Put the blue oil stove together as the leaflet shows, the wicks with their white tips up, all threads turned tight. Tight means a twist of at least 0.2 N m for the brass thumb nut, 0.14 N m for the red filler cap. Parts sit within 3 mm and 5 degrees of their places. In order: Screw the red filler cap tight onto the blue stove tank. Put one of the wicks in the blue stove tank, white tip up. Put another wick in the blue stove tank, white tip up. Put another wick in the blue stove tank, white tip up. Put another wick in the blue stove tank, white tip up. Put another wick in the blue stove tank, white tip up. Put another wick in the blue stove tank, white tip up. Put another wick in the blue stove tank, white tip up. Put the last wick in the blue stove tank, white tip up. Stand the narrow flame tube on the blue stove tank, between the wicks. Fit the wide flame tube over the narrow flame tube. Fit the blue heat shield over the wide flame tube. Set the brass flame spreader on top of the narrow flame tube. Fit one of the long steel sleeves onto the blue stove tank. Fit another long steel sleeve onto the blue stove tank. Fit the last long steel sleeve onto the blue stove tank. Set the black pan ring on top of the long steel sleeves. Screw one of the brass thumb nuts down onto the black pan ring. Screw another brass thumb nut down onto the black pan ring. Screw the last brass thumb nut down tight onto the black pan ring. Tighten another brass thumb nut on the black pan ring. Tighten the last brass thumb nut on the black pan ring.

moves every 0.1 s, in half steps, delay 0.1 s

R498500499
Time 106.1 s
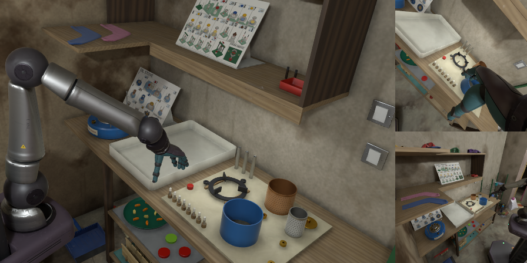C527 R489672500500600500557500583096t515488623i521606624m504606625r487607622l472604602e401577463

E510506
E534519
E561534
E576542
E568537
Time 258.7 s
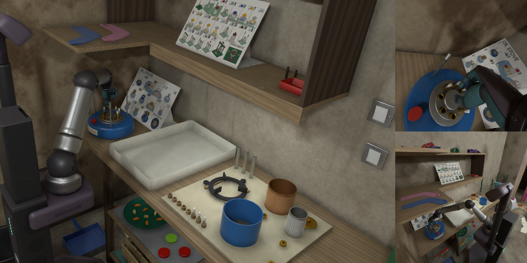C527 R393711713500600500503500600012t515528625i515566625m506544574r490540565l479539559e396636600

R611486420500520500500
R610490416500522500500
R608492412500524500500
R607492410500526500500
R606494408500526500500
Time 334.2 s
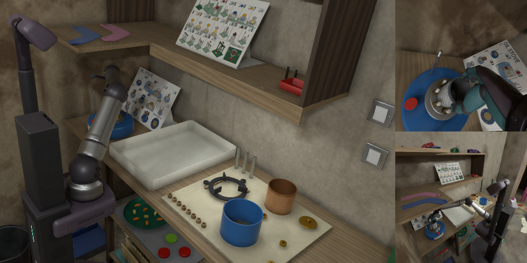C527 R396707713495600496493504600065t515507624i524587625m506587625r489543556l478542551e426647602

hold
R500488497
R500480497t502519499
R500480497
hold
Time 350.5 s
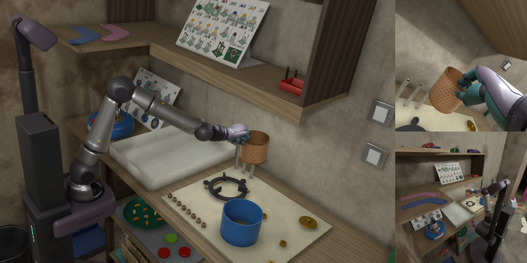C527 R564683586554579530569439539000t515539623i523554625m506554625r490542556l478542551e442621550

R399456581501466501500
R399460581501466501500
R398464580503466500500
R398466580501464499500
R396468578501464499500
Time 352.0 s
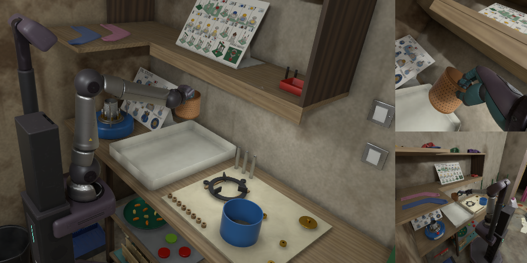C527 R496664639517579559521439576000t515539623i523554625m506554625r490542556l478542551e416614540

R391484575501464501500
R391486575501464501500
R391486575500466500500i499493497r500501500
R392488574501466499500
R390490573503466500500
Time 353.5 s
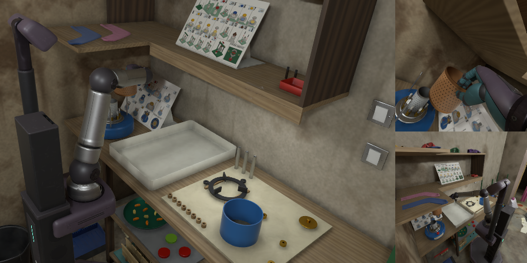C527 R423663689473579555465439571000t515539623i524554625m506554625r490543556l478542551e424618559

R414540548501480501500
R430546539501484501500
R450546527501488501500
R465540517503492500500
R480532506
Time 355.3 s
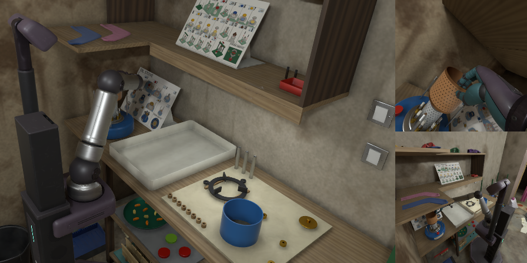C527 R405676699466579551456438565000t515539623i524554625m506554625r490543556l478542551e427625573

R496500499493498499500
R496506502487498496500
R497518503487500496500
R500532500491500497500
R500546497
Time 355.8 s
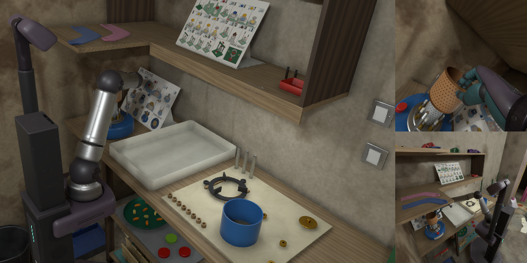C527 R405679699467582546455443569000t515540623i524554625m506554625r490543556l478542551e426625575

R500556497
R500560497
R500562497
R500560497
R498562496
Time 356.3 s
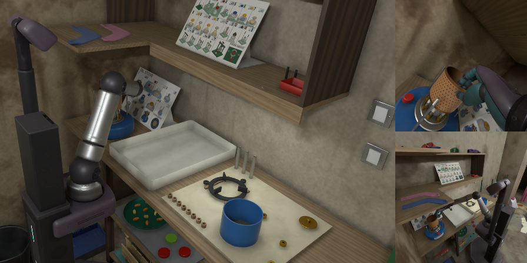C527 R405691699467583545454444569000t515540623i524554625m506554625r490543556l478542551e428628578

R500558497
R500552497
R500534497
hold
hold
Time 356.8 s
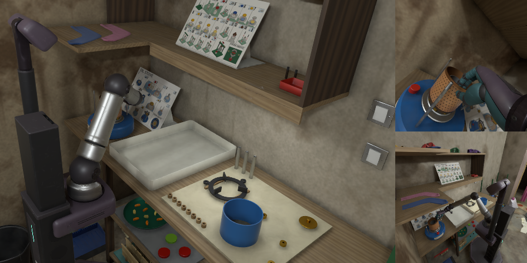C527 R405703700467583545454444569000t515540623i524554625m506554625r490543556l478542551e431631582

hold
hold
R500498497
R500500497
R500504497
R500508497
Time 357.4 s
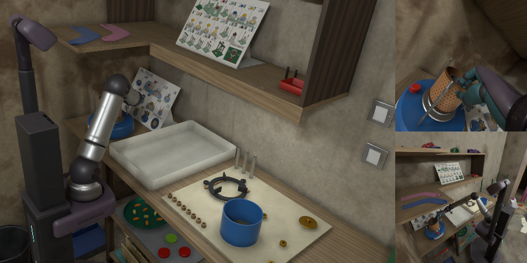C527 R405703699467583545454444569000t515540623i524554625m506554625r490543556l478542551e432632583

R501510496
R501510496
R500510497
R500510497
R500510497
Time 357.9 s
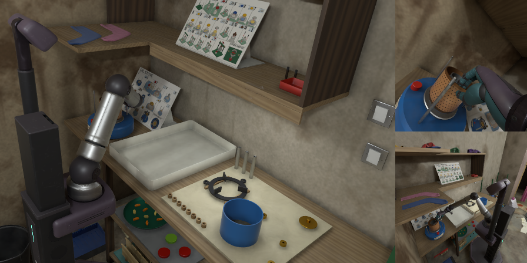C527 R405706699467583545454444569000t515540623i524554625m506554625r490543556l478542551e432632584

R500510497
R500508497
hold
hold
R500496497
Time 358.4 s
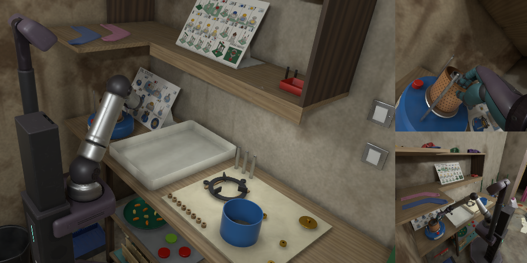C527 R405708699467583545454444569000t515540623i524554625m506554625r490543556l478542551e433633585

hold
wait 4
R500498497t501510497i499496499m500495498
Rt500501500i500499500m500499500
Rt500498500i500502500m500502500
Rt500496500i500504500m500504500
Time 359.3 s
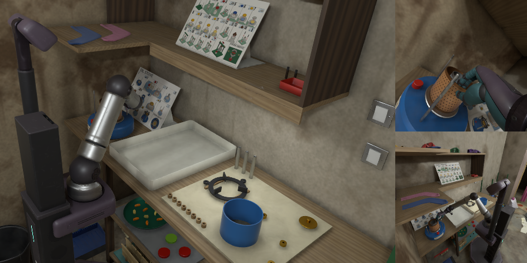C527 R405708699467583545454444569002t515539624i524555625m506555626r490543556l478542551e433633584

hold
hold
Rt500498500i500502500m500502500r500500503l501498502
Rt500498501m500502500r500499504l500499502
Rt500498501i500502500m500502500r500496505l500499504
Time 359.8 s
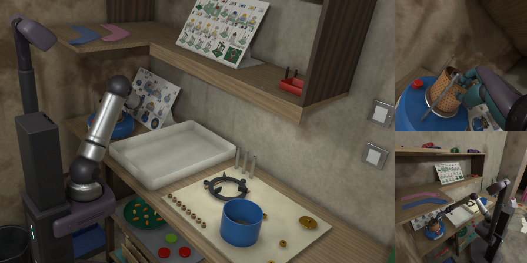C527 R405708699467583545454444569010t515535624i524560625m506560625r490543558l478541552e433633584

Rt500498500r500498505l500499503
R500490497t500499500r500500504l501498504
R500474497r500501503
R500460497r500500502l501499503
R500456497r500500502
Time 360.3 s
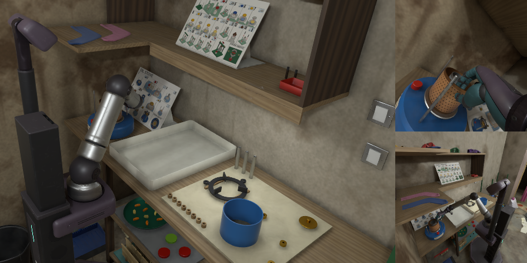C527 R405706699467583545454444569014t515533624i524561625m506561625r490541564l479539557e433633584

R500464497
R500476497r500500501l500500501
hold
hold
hold
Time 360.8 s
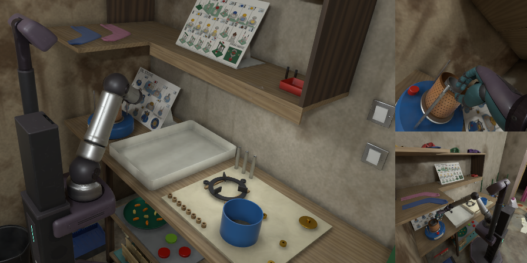C527 R405700699467583545454444569014t515533624i524561625m506561625r490540566l479539559e431631582

R515500475501506499500t500496500i500504500m500504500
R532502451501512499500
R556506420501518499500
R571512404500524500500
R582518396500528500500
R586520391499532499500
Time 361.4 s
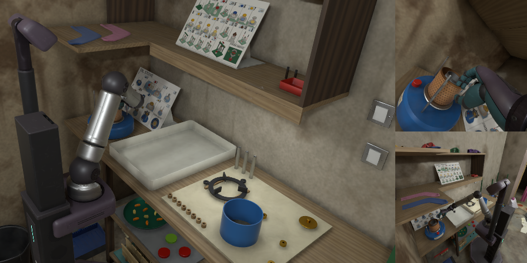C527 R413701689472583549461444573021t515529624i524565625m506565625r490540566l479539559e431625573

R587520390500534497500
R587520393500536497500
R587522393501536499500
R587522393501538499500
R587520393501540499500
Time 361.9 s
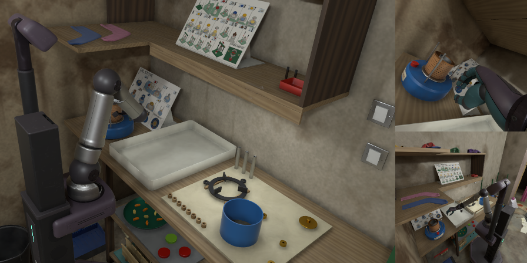C527 R432706667486583554480444580021t515529624i524565625m506565625r490540566l479539559e427618557

R587518393501542499500
R587518393501544499500
R584518393501544499500
R584516393500546497500
R584516393500546497500
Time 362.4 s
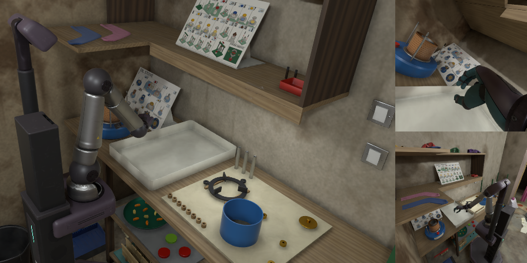C527 R452710644504582557505443582021t515529624i524565625m506565625r490540566l479539559e421615546

R583514391501546499500
R583514391501548499500
R584514390500548500500
R582512390500548497500
R582510390501548499500
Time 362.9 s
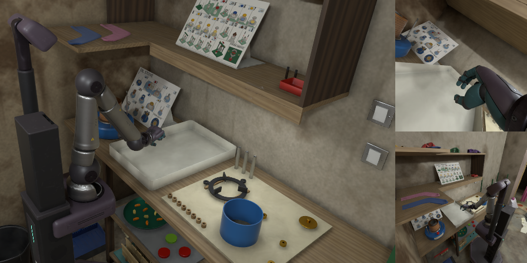C527 R471713621524581553532442575021t515529624i524565625m506565625r490540566l479539559e416614540

R582508390501548499500
R582506390501550499500
R580506389500548497500
R579506390500548497500
R579504387501548499500
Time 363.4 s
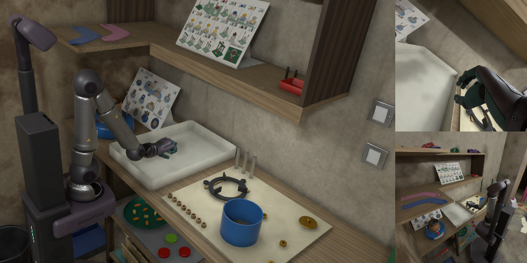C527 R489715597542580542555441558021t515529624i524565625m506565625r490540566l479539559e415614539

R579502387501548499500
R579500387501546499500
R576500387499544499500
R576498387499544499500
R576496385501544499500
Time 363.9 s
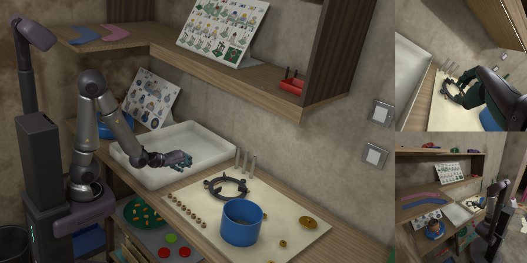C527 R506716572554580526571440536021t515529624i524565625m506565625r490540566l479539559e419614540

R576494385501542499500
R574492383501540499500
R573492385500538497500
R571490383500536497500
R571488383501536499500
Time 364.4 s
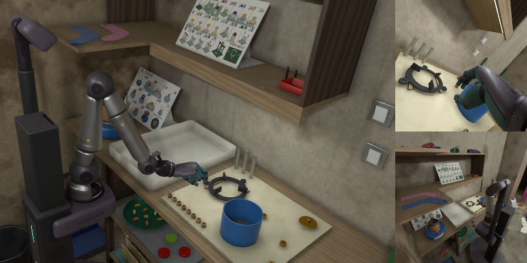C527 R523715547560579509578439512021t515529624i524565625m506565625r490540566l479539559e426616541

R573486385501534499500
R572486386501532499500
R565490402500526500500
R556492420499520499500
R535496454
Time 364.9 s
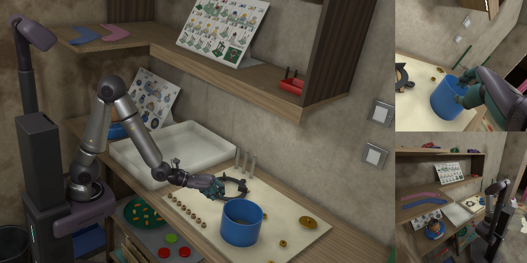C527 R539712523561579495579439493022t515529624i524565625m506565625r490540566l479539559e436618541

R516498477
R504498493500502500500
hold
hold
hold
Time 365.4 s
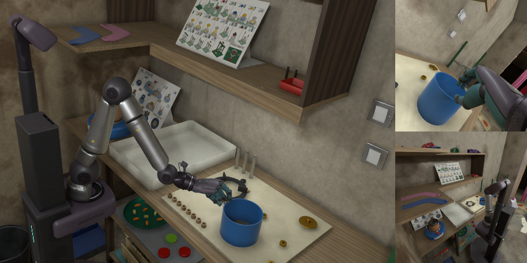C527 R543712516561579492578438489022t515529624i524565625m506565625r490540566l479539559e440620541

hold
R497500500
R497500503
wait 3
R500518500
R501534499
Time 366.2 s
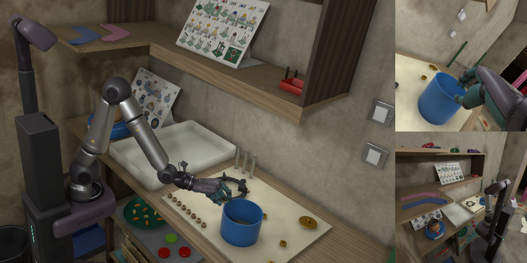C527 R543712517561579491578438489022t515529624i524565625m506565625r490540566l479539559e440619541

R501544499
R501542499
R499538499
R499534499
R499524499
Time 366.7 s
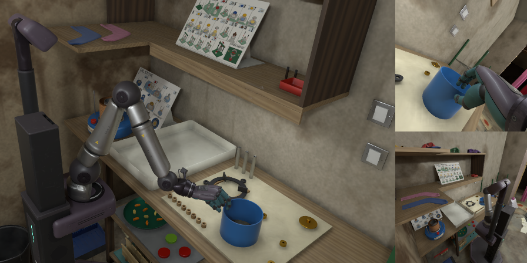C527 R544721517561579492578438489022t515529624i524565625m506565625r490540566l479539559e448623542

hold
hold
hold
Rt500506500i500495500m500495500
hold
Rt500505500i500495500m500495500
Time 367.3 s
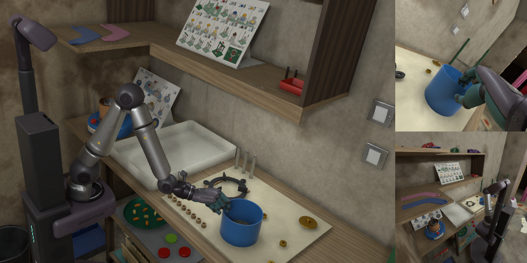C527 R544723517561579492578438489016t515532624i524563625m506562626r490540566l479539559e451625543

Rt500505500i500495500m500495500
Rt500504500i500495500m500495500
Rt500505500i500495500m500494500
Rt501500500i499500500m500494500
Rt501504499i499497499m500498499
Rt501513495i498493497m499496496r500500498l500501498
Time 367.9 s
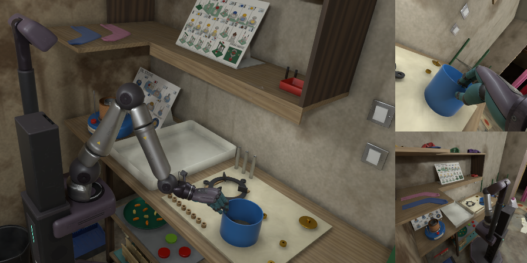C527 R544723517561579492578438489005t515536625i524557626m506554626r490540566l479539559e451625543

Rt502521492i498489496m499492495r500500497l501500497
Rt502519493r500500497l501500497
R499492501i498491497r500500497l501501497
R500486506r500500497l501500498
R505476515499496499500m499491495r500500497l500500498
R508468527500494497500r500500497l500500498
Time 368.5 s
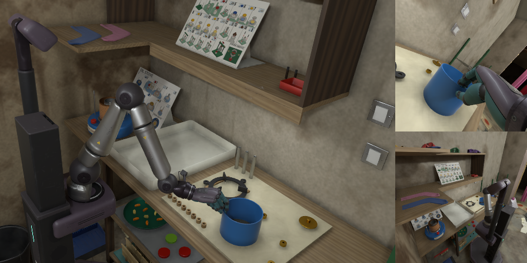C527 R544723517561579492578439489001t514539624i523555625m506555626r490540562l479540555e450624543

R508460546500490497500
R508454565501486499500t503520492i499490496m500490494r500501497l500501498
R504452586499480499500
R497452602500476497500
R488454615500474497500i498492497r499501499l500501499
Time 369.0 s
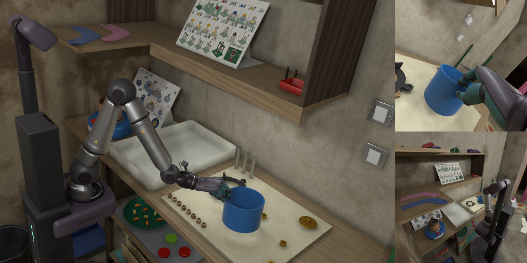C527 R546715528561579496579439495001t514539624i524555625m506555625r490541558l479540552e443621544

R478458622501472499500
R468460624500468500500
R463462624500466500500t504520492m499489494r500501499l500501500
R457464622501466499500
R454466622501466499500
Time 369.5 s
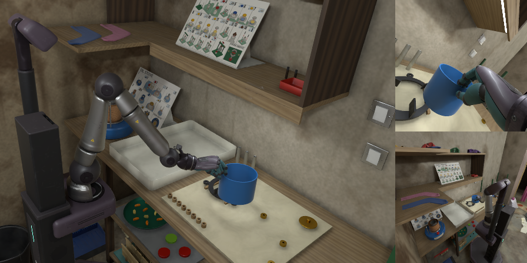C527 R542706554561579509578439513001t514539624i524555625m506555625r490542556l478541551e431617543

R448468619501464499500
R446468619501462499500
R441466618501460499500
R438468615501460499500
R437468614500460500500
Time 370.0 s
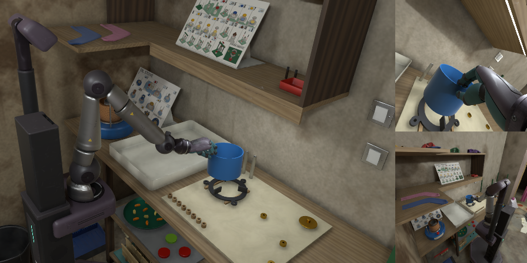C527 R531700581556579525572438533001t514539624i524555625m506555625r490542556l478542551e422615541

R434468611500460500500
R433468610501458499500
R428468608501458499500
R427468607501456499500
R425468606500458500500
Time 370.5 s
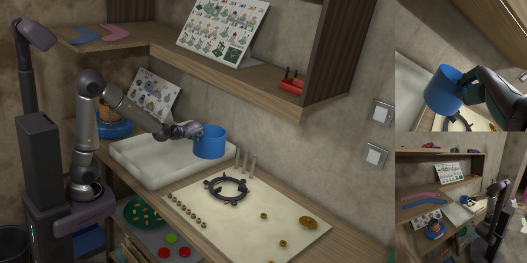C527 R516693606546579541559438553001t514539624i524555625m506555625r490542556l478542551e417614539

R422466603501456499500
R420466603503456500500
R417466600503456500500
R417466597501458501500
R414466595500458500500
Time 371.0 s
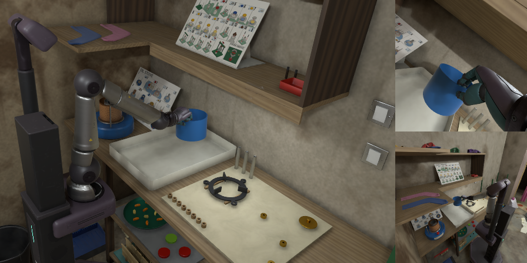C527 R499687630531579553539438568001t514539624i524555625m506555625r490542556l478542551e416614539

R412464593501458499500
R409466593501456499500
R408466589501458501500t505520492
R406464588501458501500
R404464585501460501500
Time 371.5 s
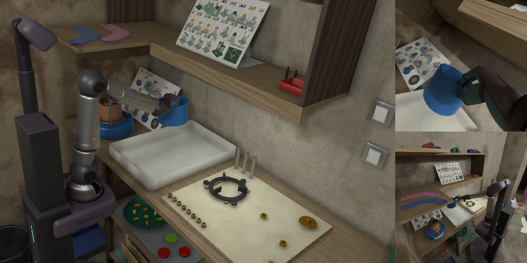C527 R480680651513579560515439578001t514539624i524555625m506555625r490542556l478542551e419614542

R401464582503460500500
R398464580503460500500
R396464575503462500500
R395464574501462501500
R390464570501464501500
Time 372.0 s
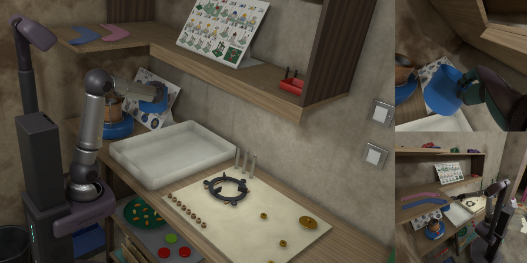C527 R458673669495579561492439579001t514539624i524555625m506555625r490542556l478542551e423616547

R389466568501464501500
R385470564503466500500
R384474559503468500500
R384480553503470500500
R387490547501472501500
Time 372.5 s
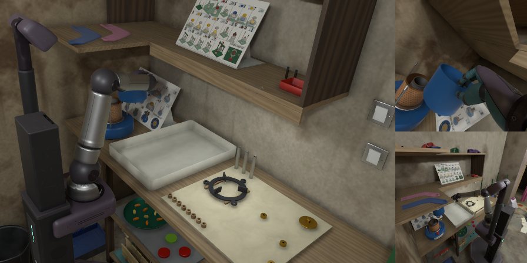C527 R433667684479579557472439574001t514539624i524555625m506555625r490542556l478542551e426618556

R398504541501474501500
R411518537501478501500
R430532528501482501500
R448540520501486501500
R469542512501490501500
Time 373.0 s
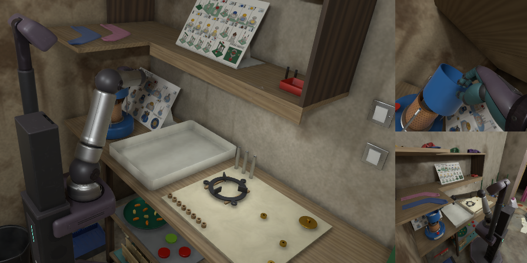C527 R411669694469579552459439568001t514539624i524555625m506555625r490542556l478542551e428622566

R483540506503492500500
R494532503
R499522499
hold
R501502496501500501500
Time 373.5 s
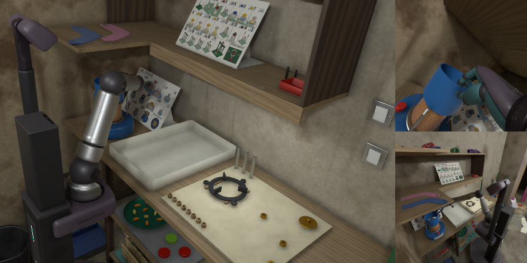C527 R407677696466579551455439565001t514539624i524555625m506555625r490542556l478542551e430624571

hold
Rt505520492m499488493
hold
hold
hold
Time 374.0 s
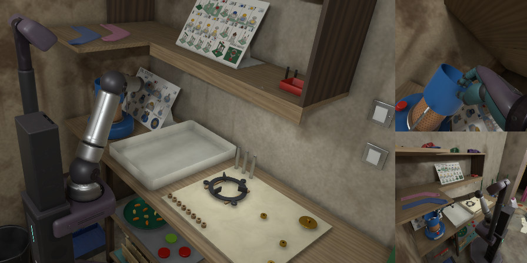C527 R407678696466579551455439565001t514539624i524555625m506555625r490542556l478542551e430624571

hold
R500496494
hold
hold
hold
R506502497502500507500
